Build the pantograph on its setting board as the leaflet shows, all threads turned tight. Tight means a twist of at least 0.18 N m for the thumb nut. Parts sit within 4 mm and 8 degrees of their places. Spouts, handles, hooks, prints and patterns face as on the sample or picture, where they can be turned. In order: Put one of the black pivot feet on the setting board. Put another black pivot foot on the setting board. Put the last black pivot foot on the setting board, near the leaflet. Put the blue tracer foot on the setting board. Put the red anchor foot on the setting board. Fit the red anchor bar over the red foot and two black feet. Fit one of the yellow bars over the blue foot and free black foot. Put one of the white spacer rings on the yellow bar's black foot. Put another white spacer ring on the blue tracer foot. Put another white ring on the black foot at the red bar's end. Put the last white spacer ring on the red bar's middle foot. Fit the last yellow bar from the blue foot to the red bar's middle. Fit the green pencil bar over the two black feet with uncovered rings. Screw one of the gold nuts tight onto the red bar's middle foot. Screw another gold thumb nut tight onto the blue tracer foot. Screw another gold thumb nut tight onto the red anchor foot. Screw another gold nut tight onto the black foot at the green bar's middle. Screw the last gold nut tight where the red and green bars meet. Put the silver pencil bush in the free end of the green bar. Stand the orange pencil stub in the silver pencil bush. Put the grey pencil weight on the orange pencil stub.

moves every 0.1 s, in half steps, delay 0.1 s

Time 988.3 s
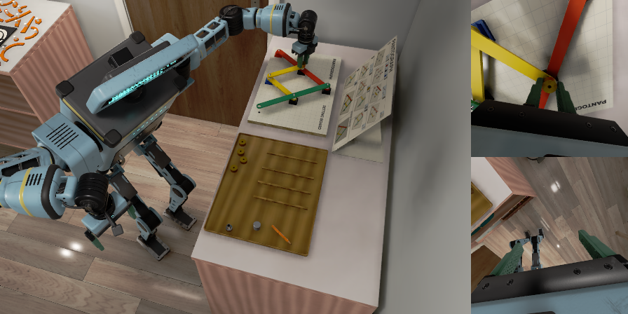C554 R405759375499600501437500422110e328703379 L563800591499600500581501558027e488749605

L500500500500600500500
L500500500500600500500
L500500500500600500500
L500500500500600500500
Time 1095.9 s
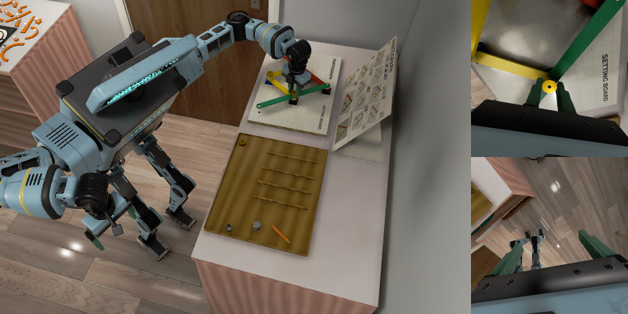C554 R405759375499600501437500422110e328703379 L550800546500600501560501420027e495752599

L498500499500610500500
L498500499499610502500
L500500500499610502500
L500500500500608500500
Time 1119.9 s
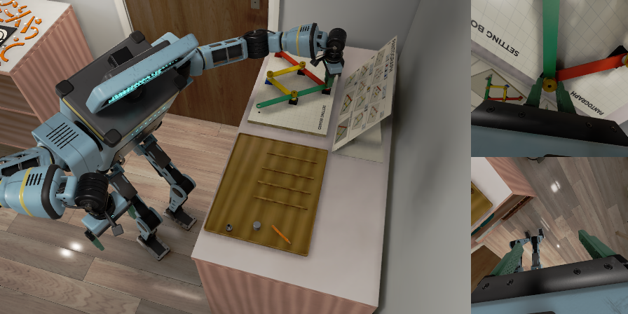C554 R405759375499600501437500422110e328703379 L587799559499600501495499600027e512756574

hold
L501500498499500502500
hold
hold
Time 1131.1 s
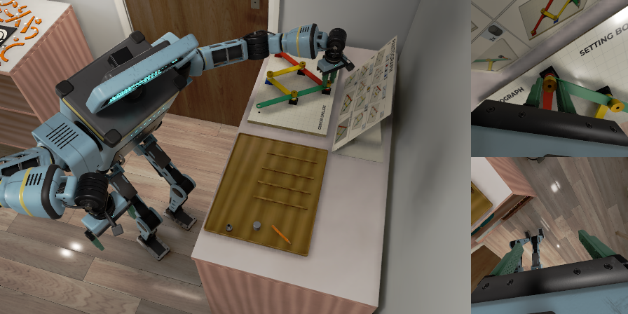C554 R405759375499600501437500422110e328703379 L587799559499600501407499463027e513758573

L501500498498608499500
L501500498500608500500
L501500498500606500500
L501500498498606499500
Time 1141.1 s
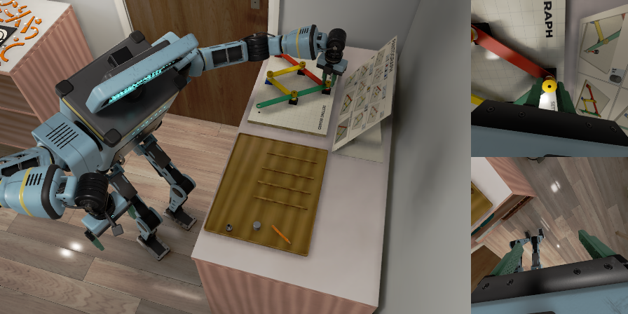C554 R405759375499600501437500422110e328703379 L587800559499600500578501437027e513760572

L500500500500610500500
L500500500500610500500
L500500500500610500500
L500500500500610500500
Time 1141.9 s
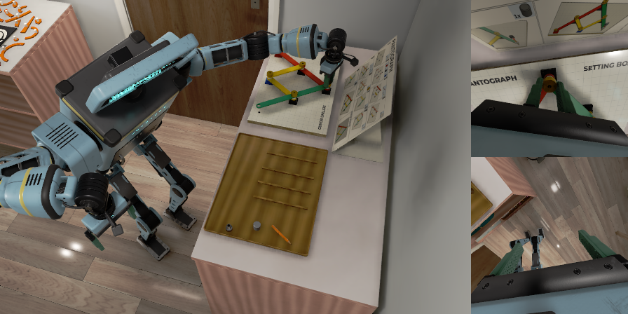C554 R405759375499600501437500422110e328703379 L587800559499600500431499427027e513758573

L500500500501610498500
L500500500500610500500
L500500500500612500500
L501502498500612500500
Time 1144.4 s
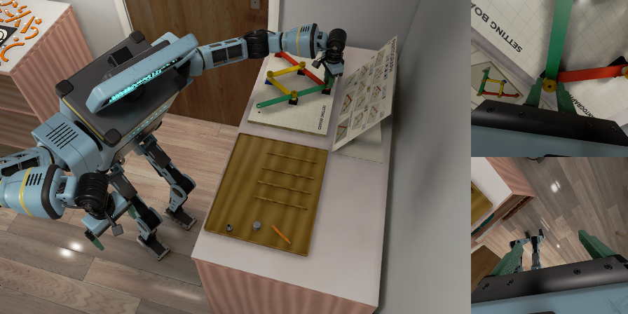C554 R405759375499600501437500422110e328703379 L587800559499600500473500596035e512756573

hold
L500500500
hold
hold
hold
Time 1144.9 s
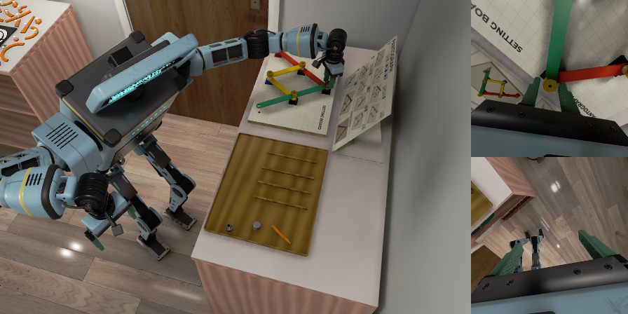C554 R405759375499600501437500422110e328703379 L587800559499600500474500597037e513756573

L500478500
L500456500
L500454500
L500466500
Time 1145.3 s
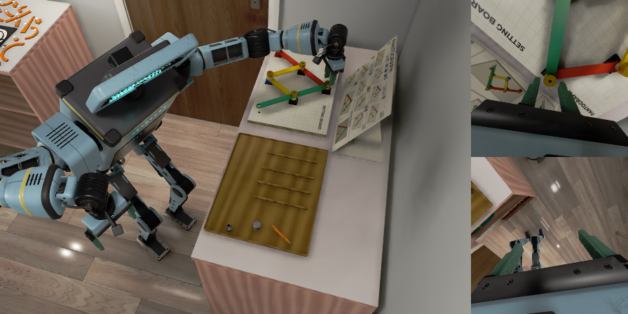C554 R405759375499600501437500422110e328703379 L587794559499600500474500597037e513755573

L500482500
hold
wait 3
L498500499
L499500497 B500501501
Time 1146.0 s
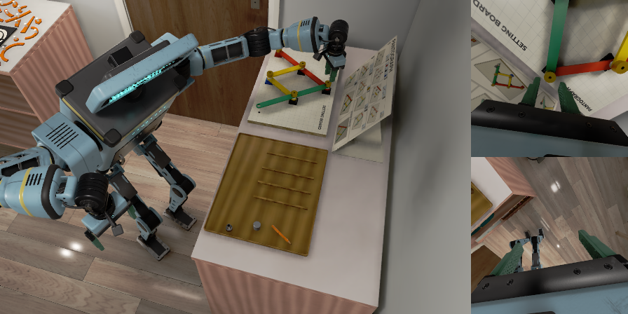C554 R405759375499600501437500422110e328703379 L587790559499600500474500597037e513753572

L498500493 B500502502
L498500489500502500500 B500503502
L497500484 B501504503
L496500482 B501505504
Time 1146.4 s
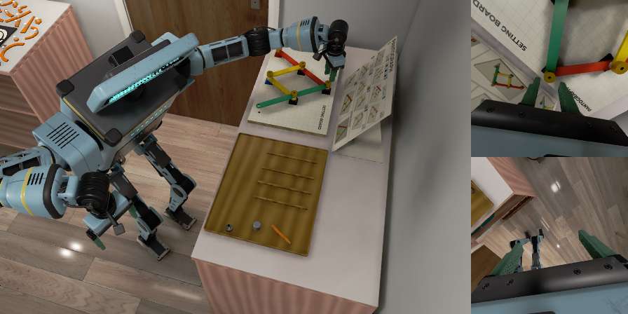C554 R406759376499600501437500422110e329703380 L587790559499600500474500597037e513753573

L495502477500502500500 B501506505
L494500475 B501506506
L493500472500502500500 B501507506
L492500468500504500500 B501508507
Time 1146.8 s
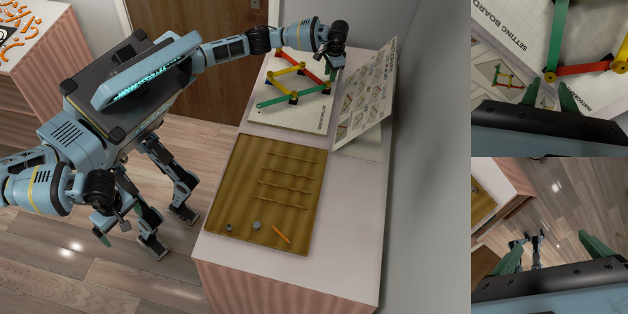C554 R410759378499600501438500421110e333703380 L587790559499600500474499596037e514754576

L491500465 B501510508
L491500465499504502500 B501510509
L491502461 B501511509
L490500456500504500500 B502512509
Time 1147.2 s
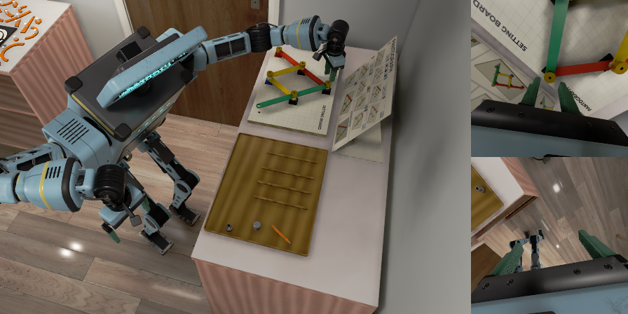C554 R416759381499600501440500420110e339703382 L587790559499600500474499597037e516754581

L488500451 B502512510
L490502452498504499500 B502513511
L488500449498506499500 B502514512
L487498447500506500500 B502514512
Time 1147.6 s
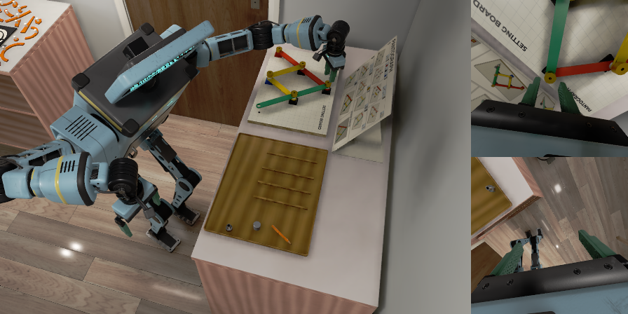C554 R423759386499600501443500418110e346703385 L587790559499600500474500596037e518756587

L486500444 B502514512
L485500441500504500500 B502515513
L487500442499506502500 B502516513
L487502442499506502500 B502516514
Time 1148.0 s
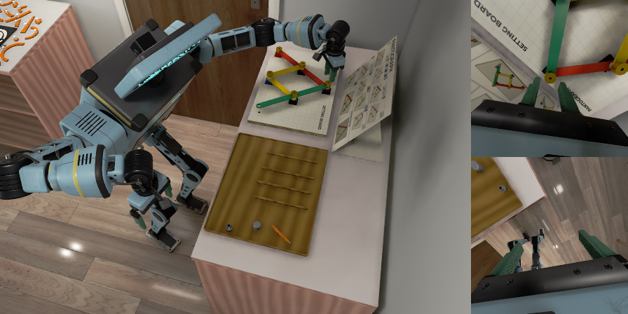C554 R432759392499600501446500416110e356703388 L587790558500600500474499596037e521757593

L485500440500506500500 B502516514
L484500437500506500500 B502516514
L484500437500506500500 B502517514
L484500437500506500500 B502517514
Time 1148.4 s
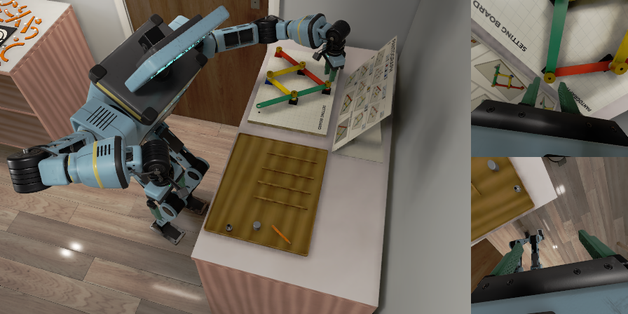C554 R442759399499600500450500414110e366703392 L586790559499600500474499597037e525758598

L484500437498506499500 B502517514
L484500437498504499500 B502517514
L484500437500504500500 B503517515
L486500438500506500500 B503517514
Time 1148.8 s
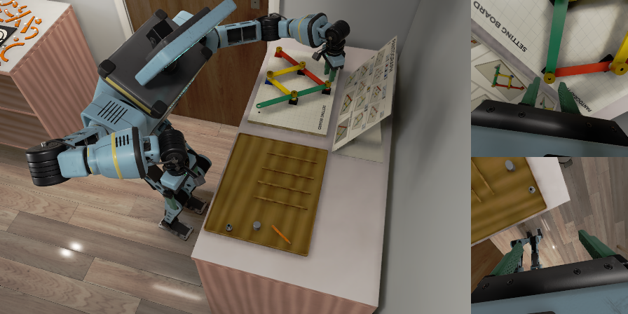C554 R452759407499600500453500412110e376703396 L586790559500600500474500596037e528759603

L486500438500506500500 B502517514
L484498437500506500500 B502517514
L484498439500506500500 B502516514
L485500440499506502500 B502516514
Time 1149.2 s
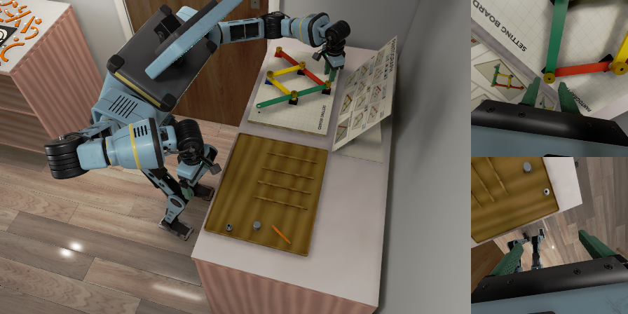C554 R462759415499600500457500410110e386703401 L586790559500600500474500596037e532759607

L487502440499506502500 B502515513
L487500442500504500500 B502515513
L486500444500504500500 B502515513
L487500447498506499500 B502515512
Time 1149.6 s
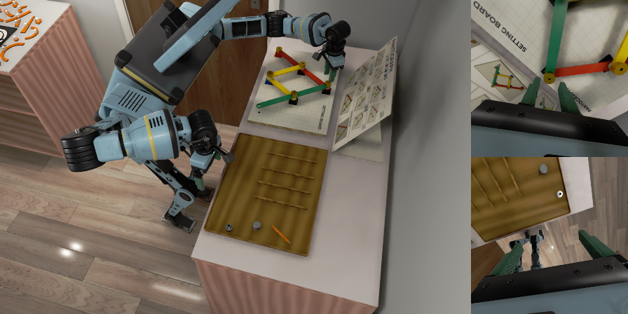C554 R470759424499600500461500408110e395703406 L586790559499600500474499596037e535760610

L488500449 B502514511
L488500451500504500500 B502513511
L488500451500504500500 B502513511
L489500454500504500500 B502512510
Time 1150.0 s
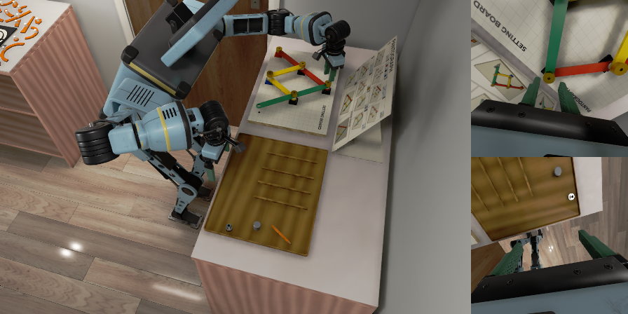C554 R477759431499600500464500407110e403703411 L586790559499600500474500596037e537760613

L491500459500504500500 B501511510
L490500462500504500500 B501510509
L490498462500504500500 B501510508
L491500465 B501509507
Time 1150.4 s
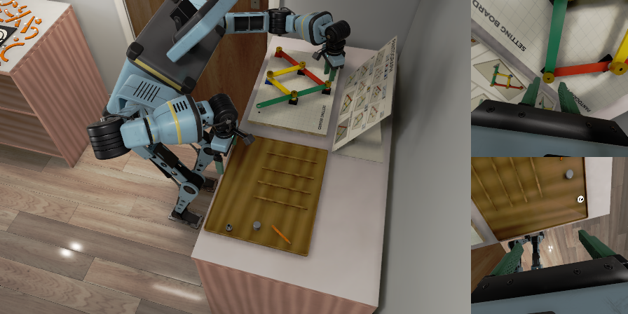C554 R483759437499600500467500406110e409703415 L586790559499600500474500596037e538760614

L494500470500502500500 B501508507
L494500475500502500500 B501507506
L494500475500504500500 B501507506
L494500481 B501506505
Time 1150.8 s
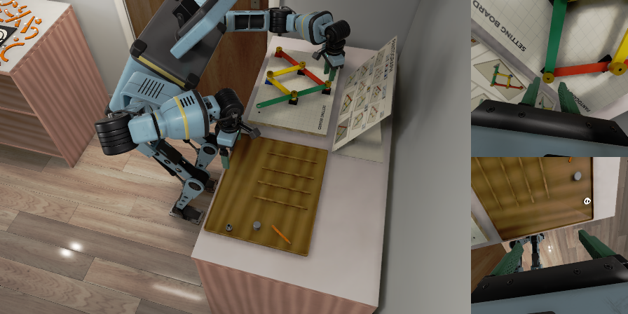C554 R487759442499600500469500405110e414703419 L586790559499600500473500596037e539759615

L497500484 B501504504
L497500486 B501503502
L498500489 B500502502
L499500496 B500502501
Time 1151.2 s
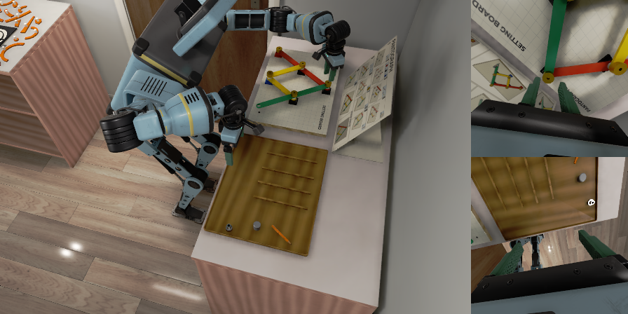C554 R489759445499600500470500405110e416703420 L586790559499600500473500596037e540759616

hold
hold
hold
hold
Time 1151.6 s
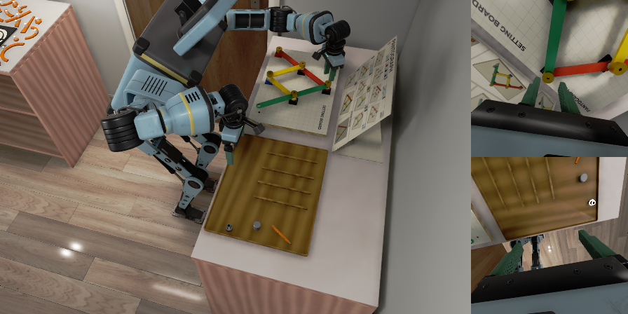C554 R490759446499600500470500404110e417703421 L586790560499600500473500596037e540759616

hold
L500500500
hold
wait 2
R499500497500502500500
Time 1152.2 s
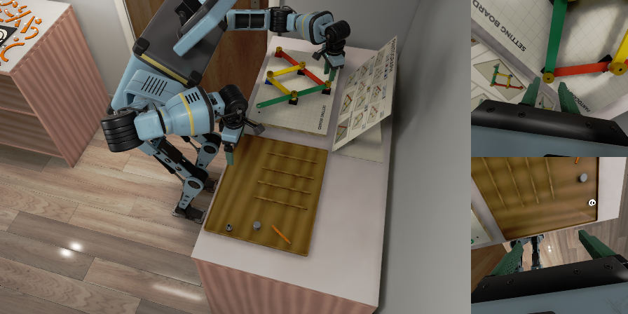C554 R490759445499600500470500404110e417703421 L586790559499600500473500596037e540759616

R497498490500504500500
R495496485499506497500
R492496480499508497500e483502500
R490496473499510497500e478502501
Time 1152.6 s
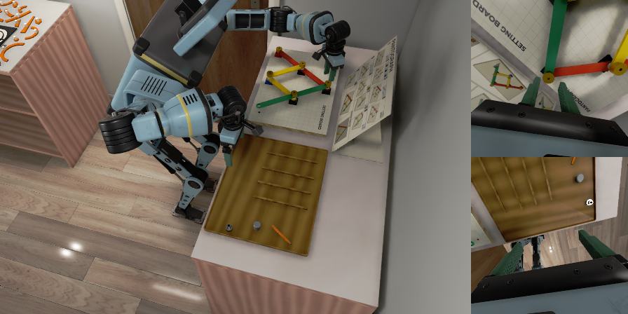C554 R489759443500600500467500406110e415704420 L586790559499600500473500596037e540759616

R488496468499514497500e475506498
R485496465499516497500e473510497
R483496460497516497500e469512497
R479496457499518496500e465516496
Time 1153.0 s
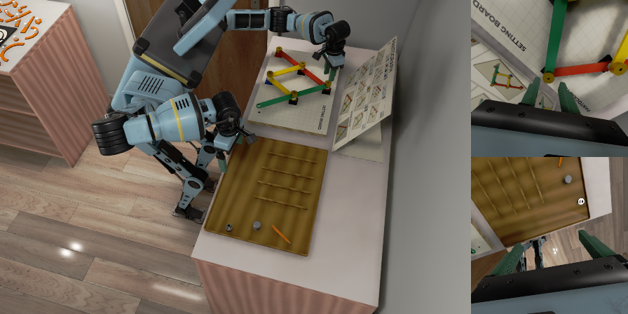C554 R486758436502600499457500410110e410705420 L586790559499600500473500596037e540759616

R476498455499520496500e463518495
R474502453499522496500e463522495
R473504452501524496500e464526494
R473506452501524496500e464530494
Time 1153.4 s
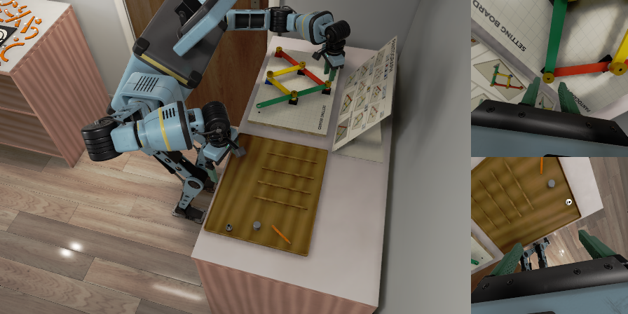C554 R481758426506600498444502417110e402710419 L586790560499600500473500596037e540759616

R472510454503522497500e466532494
R471514456503522497500
R472518458503522497500
R476522462505522498500e476542491
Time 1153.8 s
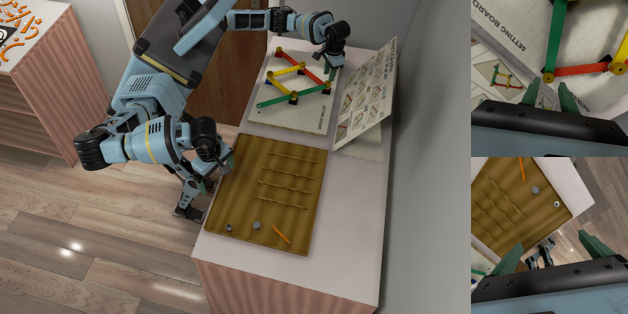C554 R475760416509600500430506428110e395717417 L586790559499600500473500596037e540759616

R479526465507520498500e481546489
R482530468507518498500e484544490
R485532471506518500500e489546490
R489534477506516502500e496548488
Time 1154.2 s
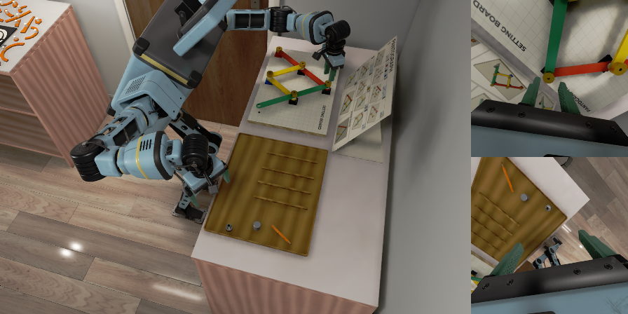C554 R470766408511599504421511440110e390727415 L586790559499600500473500596037e540759616

R494534481506514502500e502546488
R500534483506512502500e504544489
R505532487506512502500e513542488
R510530491503510503500e515538488
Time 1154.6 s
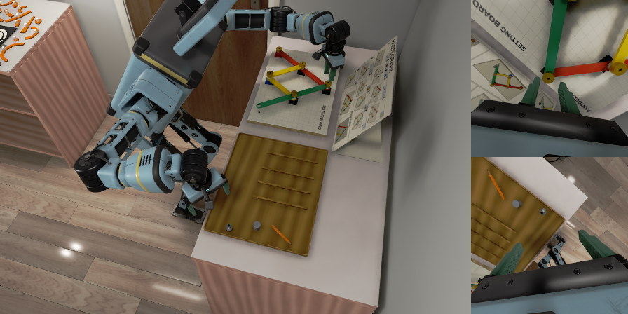C554 R469774404510599507415512449110e390737413 L586790559499600500473500596037e540759616

R511530493503508503500e517536489
R515526495501506504500e519530490
R517522495501506504500e526524488
R518518498500504506500e527520490
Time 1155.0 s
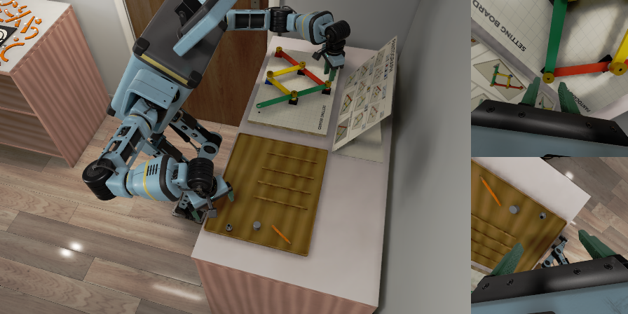C554 R472780403508599508412510454110e394744410 L586790560499600500473500596037e540759616

R518514498498504506500e527514490
R520514499496504505500e524512492
R520510499497502503500
R517506500497502503500
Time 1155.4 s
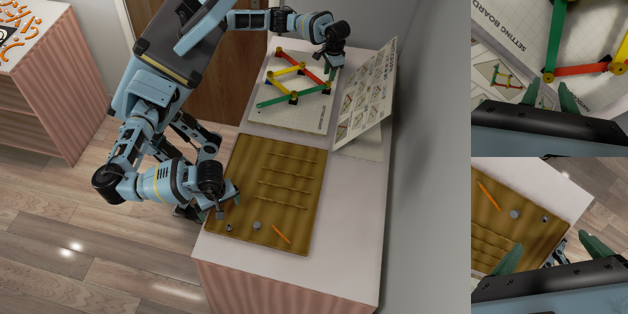C554 R476783402504600507410506457110e400748408 L586790560499600500473500596037e540759616

R515504499496502505500
R514502497494502504500e521502495
R514502497494502504500e518496496 Le500496500
R511502498495502502500e516498497
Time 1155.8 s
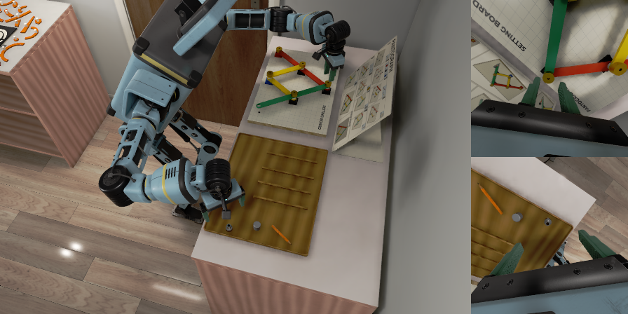C554 R480784402501600503409502458110e405749407 L586790559499600500473500596037e540759616

R511500500495502502500e513498498 Le502502501
R507498498e511498498
R507496498497500501500e510498497
Re507498498
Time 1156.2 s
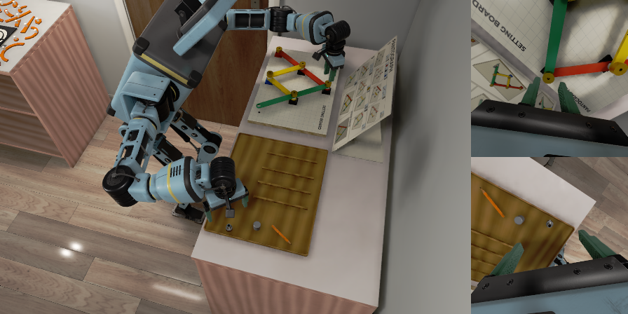C554 R482783402499600500409499459110e408749407 L586790559499600500473500596037e540759616

R502500501
hold
hold
hold
R501508498489504496488
